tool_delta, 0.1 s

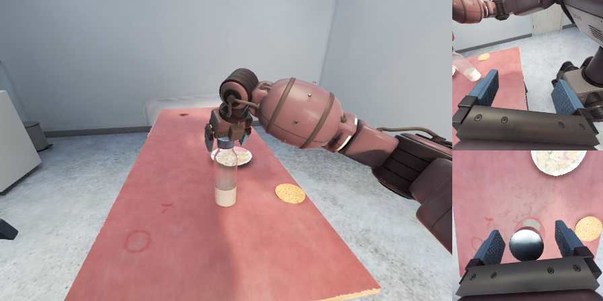R -2 228 504, -18 89 41, 93 1 38, 89. L -251 189 99, 96 26 6, -3 34 -94, 94. Camera 438, 0 45 89, 100 0 0

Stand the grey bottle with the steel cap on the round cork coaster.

R500500500500500500466 L500500500
